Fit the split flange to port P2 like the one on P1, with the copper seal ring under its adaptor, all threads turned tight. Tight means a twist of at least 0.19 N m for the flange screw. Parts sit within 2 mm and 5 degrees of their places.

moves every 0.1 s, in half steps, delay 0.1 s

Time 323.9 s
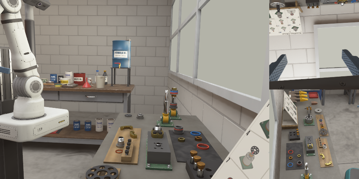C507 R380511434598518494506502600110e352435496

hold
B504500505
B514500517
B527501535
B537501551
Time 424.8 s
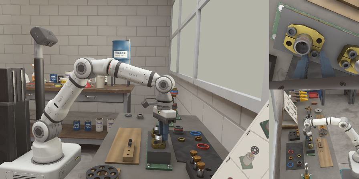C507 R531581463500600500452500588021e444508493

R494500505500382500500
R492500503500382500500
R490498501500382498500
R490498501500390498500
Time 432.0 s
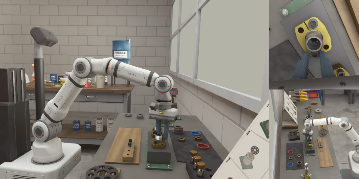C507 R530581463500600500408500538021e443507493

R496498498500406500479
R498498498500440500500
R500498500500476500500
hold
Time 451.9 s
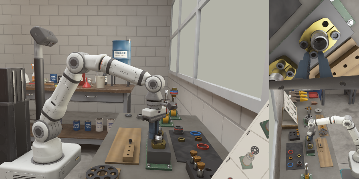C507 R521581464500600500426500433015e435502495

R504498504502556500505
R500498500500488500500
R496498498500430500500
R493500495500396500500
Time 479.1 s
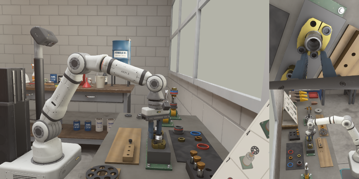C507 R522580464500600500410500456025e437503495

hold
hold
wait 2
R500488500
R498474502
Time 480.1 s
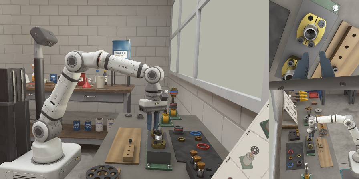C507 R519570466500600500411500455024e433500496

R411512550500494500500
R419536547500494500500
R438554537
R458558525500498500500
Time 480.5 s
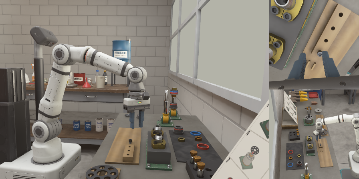C507 R501574476500600500412500452032e416493503

R479548510
R490532503500498500500
R498518500
R500508500
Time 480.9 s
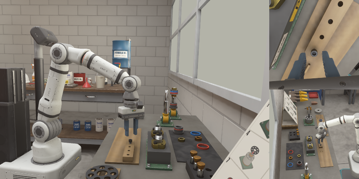C507 R497583478500600500413500451032e413492504

hold
R500500500
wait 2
R500506500502502500494
R500516500502506500500
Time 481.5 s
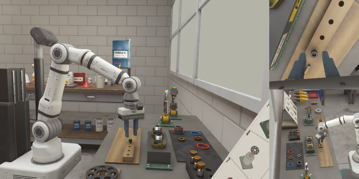C507 R497584478500600500413500451032e414492504

R502526500500506502500
R502528500500506502500
R500524500500504500500
R498516500
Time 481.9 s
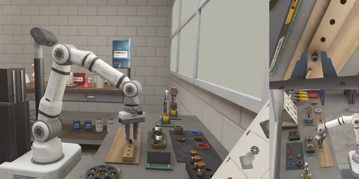C507 R497589478499600500411500455026e416492503

R500508500
hold
hold
R498500500500500500484
hold
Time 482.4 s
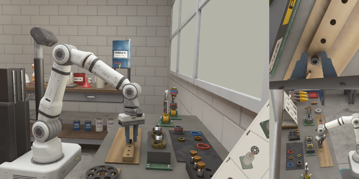C507 R497591478500600500411500455026e417493503

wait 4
R500498500500500500494
hold
hold
R500500500
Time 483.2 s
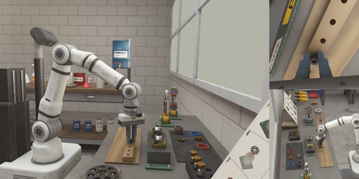C507 R497591478500600500411500455015e416493503

hold
R500498500
R500488500
R500474500
R500454500
R500432498500498500500
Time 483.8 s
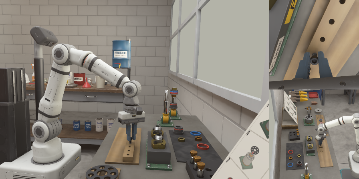C507 R497587478500600500411500455015e416492503

R505404493500494500500
R515384486500490500500
R529384473500486500500
R544394457500482500500
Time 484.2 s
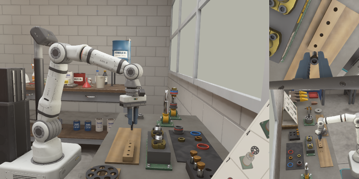C507 R499566476500600500413500450015e412491504

R562414441500480500500
R577438427500480500500
R588476418500480500500
R590510416498480500500
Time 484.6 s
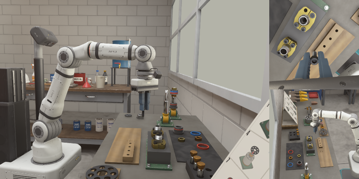C507 R513550463500600501421501439015e424496498

R580550425498480500500
R566582439500484500500
R540590461500488500500
R518582482
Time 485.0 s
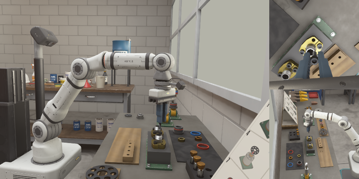C507 R528562449499600501429500429015e443508488

R504554496498496498500
R500532500
R500512500
R500506500
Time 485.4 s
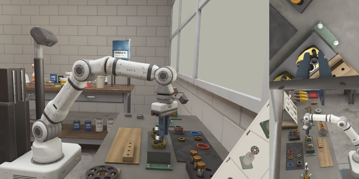C507 R529572448500600500431500427015e445510486

R500502500
hold
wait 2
R500502502502500500500
R500506502504500498500
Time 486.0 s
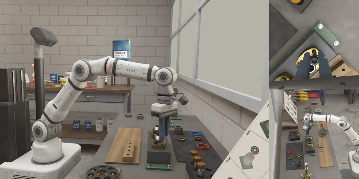C507 R530572448500600500431500427015e445510486

R498514502
R498518500
R500522500
R500524500
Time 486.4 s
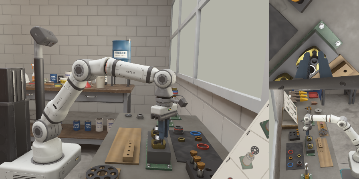C507 R529575448501600501431502427015e444510486

R500522500
R500518500
R500512500
R500508500
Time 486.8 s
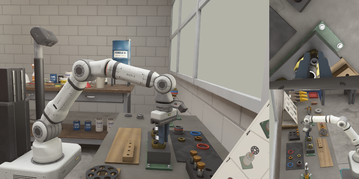C507 R529580448501600501431502427015e445510486

hold
hold
hold
R500502500500506502500
R500500498498518502500
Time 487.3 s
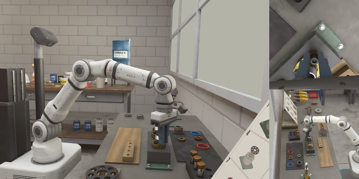C507 R530580448501600501431502427015e445510486

R498500498498546502500
R498500498498566500510
R498500498498540500506
R500500500498496500500
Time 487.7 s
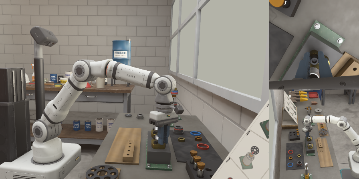C507 R529580448500600500413500450015e445510486

R504502502500444500500
R506502503500406500500
R506502503500388500500
R504502504498396500491
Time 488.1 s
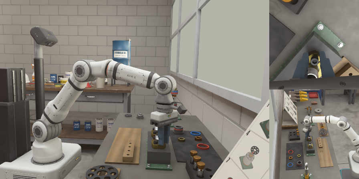C507 R530581448500600500433500426021e445511486

R502502502500450500500
R500500498500514500500
R497500494500570500500
R495500492500604500495
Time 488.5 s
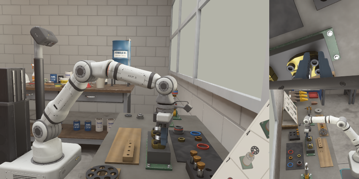C507 R530581448500600500465500406016e446511486

R495500492500620500500
R493500495500612500510
R498500498500554500505
R502500500500488500500
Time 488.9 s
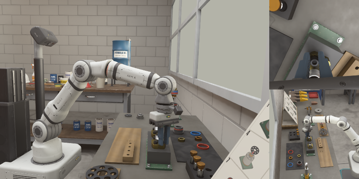C507 R529581447500600500409500459016e445511486

R504500504500430500500
R505500506500396500500
R505500506500380500500
R505500506500388500491
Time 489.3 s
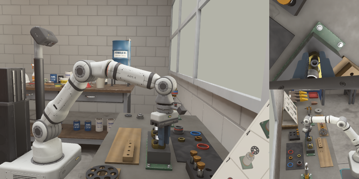C507 R530581448500600500431500428021e446511486

R502500504500444500500
R500500498500512500500
R498500496500570500500
R495500494500606500495
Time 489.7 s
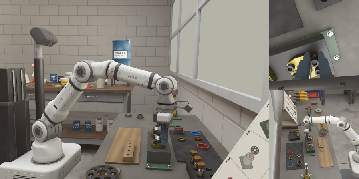C507 R531581448500600501465500406015e446511486

R493500495500620500500
R494500497500610500510
R496498498500554500506
R500498502500488500500
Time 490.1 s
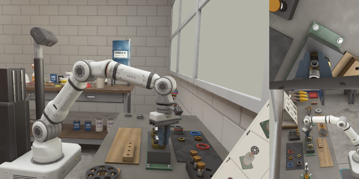C507 R529581447500600500409500458015e445511486

R504500502500430500500
R506500503500396500500
R505500506500382500500
R503498508498390500491
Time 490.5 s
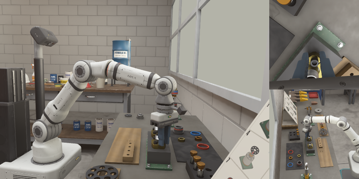C507 R530581448500600500431500428021e446511486

R502500504498444500500
R500500498500510500500
R497500494500570500500
R495500492500606500495
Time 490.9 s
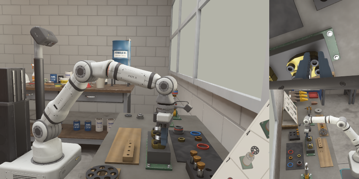C507 R530581448500600500465500406015e446511486

R493500495500620500500
R493500495500610500510
R498500498500554500506
R502500500500488500500
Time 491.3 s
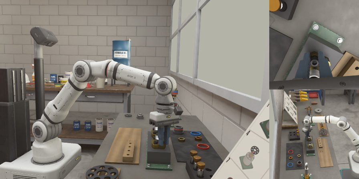C507 R529581447500600500409500458015e445511486

R504500504500430500500
R505498506500396500500
R505498506500380500500
R505500506500386500500
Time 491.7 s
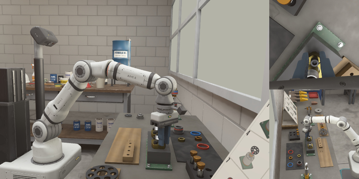C507 R530581448500600500431500428021e446511486

R503500506500428500500
R500500504500472500500
hold
hold
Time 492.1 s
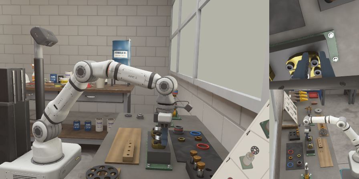C507 R531581449500600500478500402021e446511486

R500500498500520500491
R500500496500542500500
R497500494500576500500
R495498492500604500500
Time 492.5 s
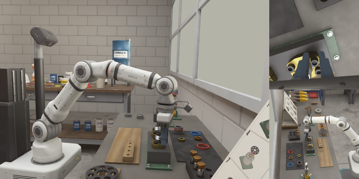C507 R531581448500600500465500406016e446511486

R493498493500618500500
R493498495500610500505
R496498498500556500500
R500498500500490500500
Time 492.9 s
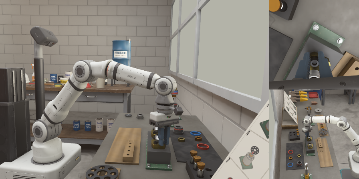C507 R529581447500600500409500458015e445511486

R504498504500430500500
R507500505500394500500
R505500508500380500500
R503500506500390500491
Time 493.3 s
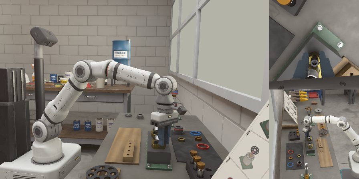C507 R530581448500600500431500428020e446511486

R502500504500446500500
R500500500500512500500
R497500494500570500500
R495500492500604500500
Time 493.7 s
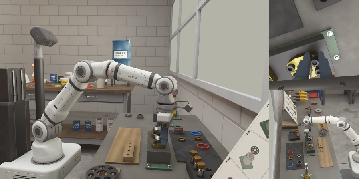C507 R531581448500600500465500406016e446511486

R493500493500620500495
R493500495500610500510
R496500498500554500505
R502500500500488500500
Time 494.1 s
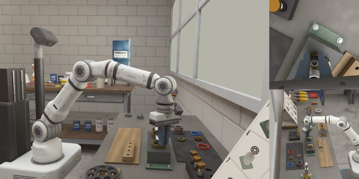C507 R529581447500600500409500458015e445511486

R504500502500430500500
R507500505500396500500
R505498508500380500500
R503498508500388500491
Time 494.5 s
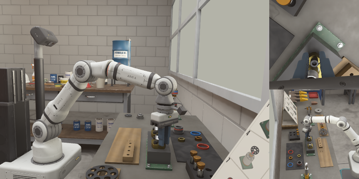C507 R530581447500600500431500428020e446511486

R500500504500446500500
R500500498500512500500
R497500494500570500500
R495500492500604500495
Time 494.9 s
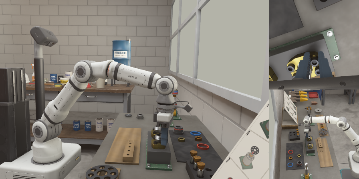C507 R531581448500600500465500406015e446511486

R493500493500620500500
R493500495500612500510
R498500498500554500505
R502500500500488500500
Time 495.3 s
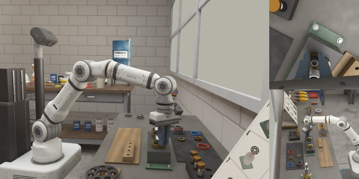C507 R529581447500600500409500459015e445511486

R504500504500430500500
R505498506500396500500
R505500508498380500500
R505500506498388500491
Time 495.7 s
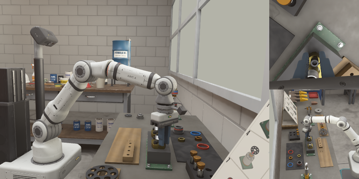C507 R530581448500600500431500428020e446511486

R502500504500446500500
R500498498500512500500
R497498494500570500500
R495498492500604500495
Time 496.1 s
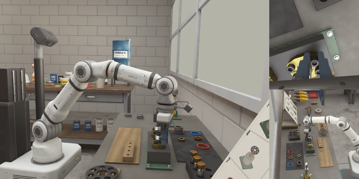C507 R531581448500600500465500406015e446511486

R493498493500620500500
R493498495500612500510
R498498498500554500506
R502498500500488500500
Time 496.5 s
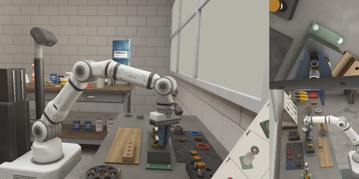C507 R529581447500600500409500459015e445511486

R504498504500430500500
R505500506500394500500
R505500508500380500500
R505500506500386500500
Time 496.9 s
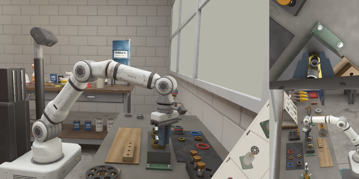C507 R530581448500600500431500428021e446511486

R502500504500428500500
R500500502500472500500
hold
hold
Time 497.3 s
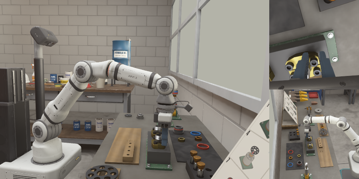C507 R531581448500600500478500402021e446511486

R500500500500518500491
R498500500500542500500
R496500496500576500500
R493500495500606500500
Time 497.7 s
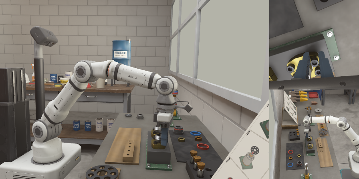C507 R531581448500600500465500406016e446511486

R493500495500620500500
R492500497502612500506
R496498500502556500500
R500498502500488500500
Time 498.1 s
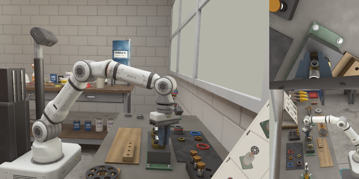C507 R529581447500600500409500458015e445511486

R504498504500430500500
R505500506500396500500
R505500508500380500500
R505500508500388500490
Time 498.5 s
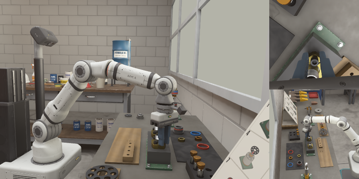C507 R530581448500600500431500428021e446511486

R502500502500446500500
R500500498500512500500
R495498494500570500500
R495498494500604500500
